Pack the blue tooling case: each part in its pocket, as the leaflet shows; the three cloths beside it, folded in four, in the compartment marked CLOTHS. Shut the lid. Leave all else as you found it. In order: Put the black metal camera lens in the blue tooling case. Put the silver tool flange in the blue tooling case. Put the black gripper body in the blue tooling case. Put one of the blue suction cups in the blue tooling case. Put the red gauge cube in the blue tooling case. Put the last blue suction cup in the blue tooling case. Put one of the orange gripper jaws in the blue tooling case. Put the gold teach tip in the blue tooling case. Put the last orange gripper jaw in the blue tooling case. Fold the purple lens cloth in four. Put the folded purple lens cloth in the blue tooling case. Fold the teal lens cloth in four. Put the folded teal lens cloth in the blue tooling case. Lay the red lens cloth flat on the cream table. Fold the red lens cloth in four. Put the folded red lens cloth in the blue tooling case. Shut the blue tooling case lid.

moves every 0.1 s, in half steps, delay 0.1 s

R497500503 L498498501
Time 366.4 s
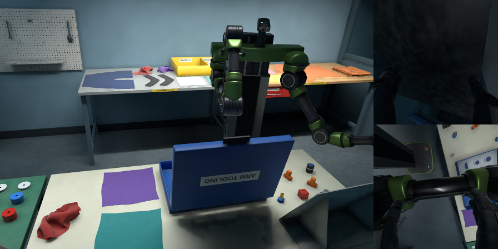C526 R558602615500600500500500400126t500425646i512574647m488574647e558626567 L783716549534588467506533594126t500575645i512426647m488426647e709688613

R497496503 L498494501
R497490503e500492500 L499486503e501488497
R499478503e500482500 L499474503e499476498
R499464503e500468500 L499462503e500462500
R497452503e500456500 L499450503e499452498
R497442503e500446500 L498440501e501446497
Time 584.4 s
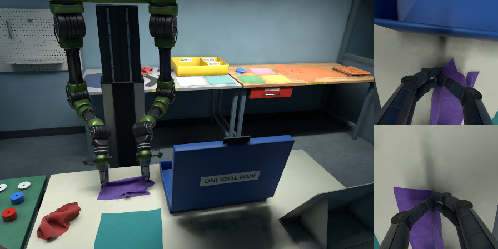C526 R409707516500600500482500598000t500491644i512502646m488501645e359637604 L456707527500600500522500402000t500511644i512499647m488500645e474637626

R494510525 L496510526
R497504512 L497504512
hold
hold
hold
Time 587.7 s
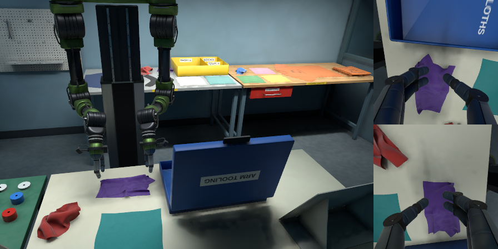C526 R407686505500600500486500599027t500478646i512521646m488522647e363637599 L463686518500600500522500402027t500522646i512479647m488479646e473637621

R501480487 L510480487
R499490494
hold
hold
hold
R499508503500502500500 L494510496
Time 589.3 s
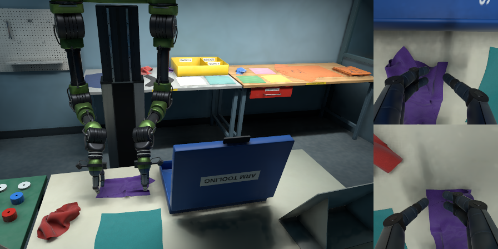C526 R407705501500600501492499600027t500478646i512521646m488522647e365637594 L458705507500600501514501401027t500522646i512479647m488479646e471637608

R501528502500500500500 L501528502
R501520502 L500520500
R499516503 L500516500
R501510502
hold
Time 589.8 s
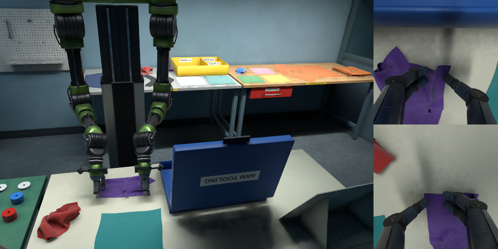C526 R407710501500600501492499600027t500478645i512521646m488522647e366637593 L458710506500600501514501401026t500522645i512479647m488479646e470637607

R499504503t500499500
hold
hold
Rt500504500i500496500m500495500 Lt500496500i500505500m500504500
hold
Ri500496501m500495500 Lt500496500i500505500m500505500
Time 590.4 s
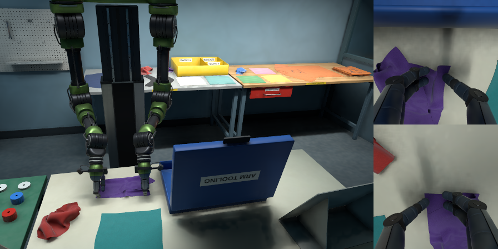C526 R407710501500600501492499600023t500480645i512520646m488520647e366637593 L458710506500600501514501401023t500520645i512481647m488480646e470636607

Rt500504500i500496500m500495500 Lt500496500i500505500m500505500
Ri500495500m500495500 Lt500496500i500505500m500505500
Rt500504501i500495500m500495500 Lt500496500i500505500m500505500
Rt500504501i500495500m500495500 Lt500496500i500505500m500505500
Rt500504500i500495500m500495500 Lt500496500i500505500m500505500
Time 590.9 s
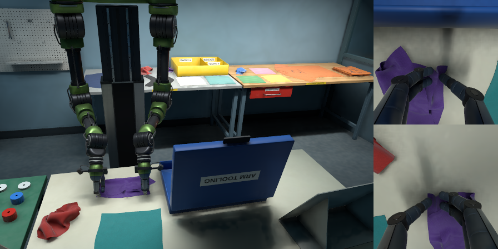C526 R407710501500600501492499600012t500485645i512514647m488513647e366637593 L458710507500600501514501401010t500515645i512488647m488487647e470637607

Rt500505500i500495500m500495500 Lt500496500i500505500m500505500
Rt500505500i500495500m500495500 Lt500496500i500505500m500505500
Rt500504500i500495500m500494500 Lt500496500i500505500m500505500
Rt500505500i500495500m500494500 Lt500495500i500505500m500505500
Rt500505500i500495500m500494500 Lt500495500i500506500m500506500
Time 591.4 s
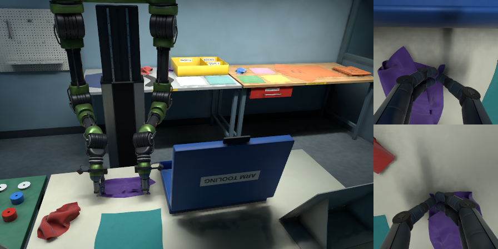C526 R407710501500600501492499600000t500492645i512507647m488506647e366637593 L458710507500600501514501401000t500510646i512494647m488493647e470636607

Rt500505500i500494500m500494500 Lt500495500i500506500m500507500
Rt500506497i500494497m500494497 Lt500493497i500506497m500506497
Rt500519490i500484492m500484492 Lt500481490i500516492m500516492
Rt500529481i500476486m500476486 Lt500471482i500524486m500524486
Rt500532479i500474485m500474484 Lt500469480i500526485m500526485
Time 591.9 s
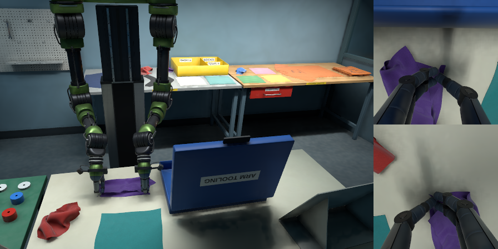C526 R407710501500600501492499600000t500493646i512504647m488503647e366637593 L458710507500600501514501401000t500507645i512496647m488497647e470636607

Rm500474485
Ri500476486
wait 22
R498492505 L501494506
R499482507 L500482509
R500468509500498500500 L500468511
R499458512 L499456513
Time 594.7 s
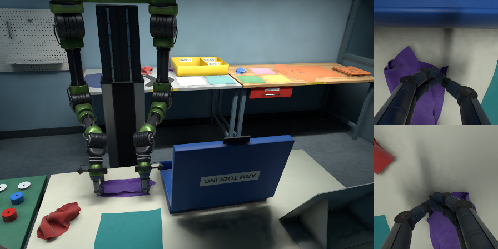C526 R407709501500600501492499600000t500494645i512503646m488502647e366637593 L458709507500600501514501401000t500507645i512498647m488498647e470637608

R499450512 L498450516
R499448513 L497448519499498498500
R498446516498498501500 L497448519
R499444518 L498446521500498500500
R498442521 L498444525500498500500
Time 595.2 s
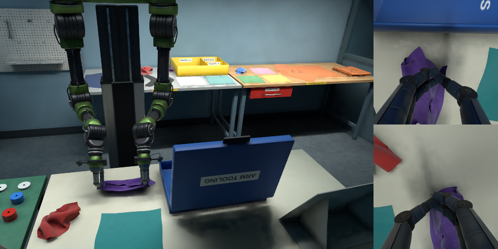C526 R406699504500600501491499600000t500494645i512503646m488502647e364637597 L457699510500600500514500401000t500507645i512498647m488498647e471637612

R498440525500498500500 L498440529
R496438530500496500500 L496438535500496500500
R498436534 L498438540500496500500
R497436537500496500500 L497436543500496500500
R497438538500496500500 L496436545500496500500
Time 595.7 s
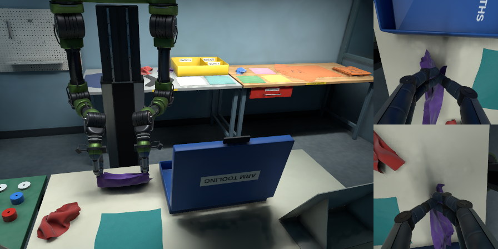C526 R406687509500600500489500599000t500494645i512503646m488502647e361637601 L457687516500600500516500401000t500507645i512498647m488498647e472637618

R497438538500496500500 L496436545500496500500
R497438538502496499500 L496436545
R497438538502496499500 L496436545500496500500
R497438538502496499500 L496436545
R496438541501496502500 L495438548502496499500
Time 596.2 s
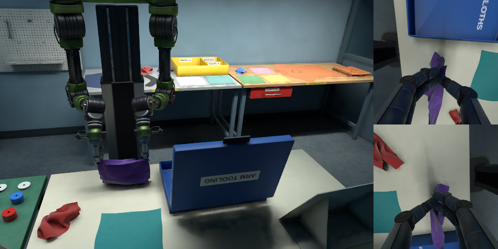C526 R405673516500600500486500599000t500494645i512503646m488502647e358637606 L456673525500600499519499402000t500507645i512498647m488498647e474637624

R497436543501496502500 L496438550
R497438547 L495440553503496501500
R497440552500496500500 L496442554
R494442555 L495444557
R494444555 L496446559
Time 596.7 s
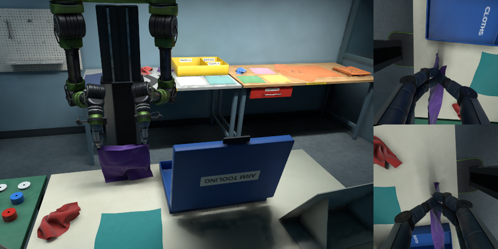C526 R405660525500600500483500599000t500494645i512503646m488502647e355636609 L455660536500600500521500402000t500507645i512498647m488498646e476637629

R494448555502498499500 L494448560
R495452553 L495452557
R495462544 L495460548
R495472533 L497470537
R497484519 L497482523
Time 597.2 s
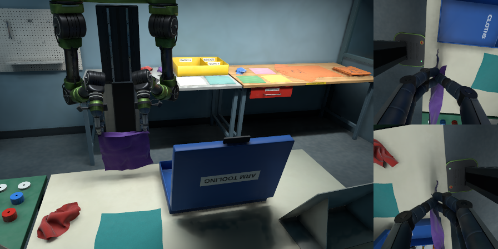C526 R404650536500600500482500598000t500494645i512503646m488502647e351635611 L454650547500600500522500402000t500507645i512498647m488498646e479636635

L499492512500500500500
hold
R501498502
hold
hold
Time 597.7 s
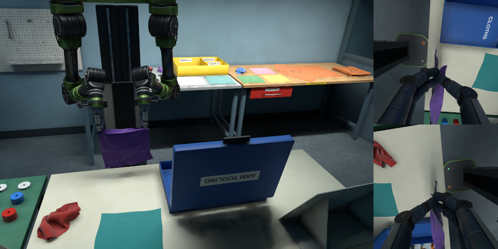C526 R403648539500600500482500598000t500494645i512503646m488502647e350635612 L454648550500600500522500402000t500507645i512498647m488498646e480635636

hold
hold
hold
hold
hold
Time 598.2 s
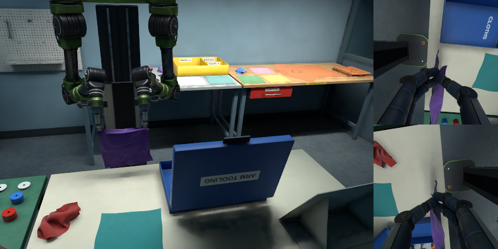C526 R403648539500600500482500598000t500494645i512503646m488502647e350635611 L454648550500600500522500402000t500507645i512498647m488498646e480635636

hold
hold
hold
hold
hold
